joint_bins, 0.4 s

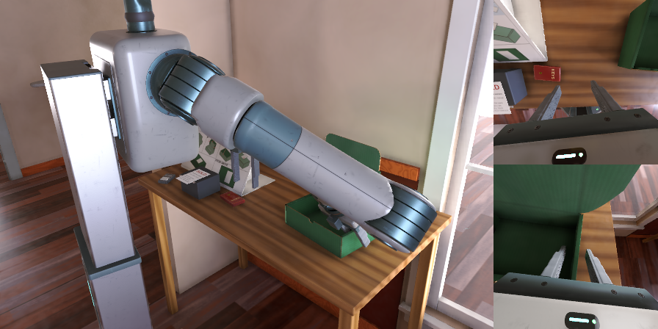R joints 49 50 -92 119 15 -66 81, 553 -230 42, 55 6 -83, 10 -100 0, 49. L joints 63 40 -93 134 60 -90 114, 388 148 124, 0 0 -100, 33 -94 0, 76. Torso joints 828. Base. Camera -199 -924 729, 44 80 -41, 86 -50 -4

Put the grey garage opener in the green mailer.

152 143 136 154 163 114 110 99 123 184 123 146 118 149 112 150 128 128 128 128
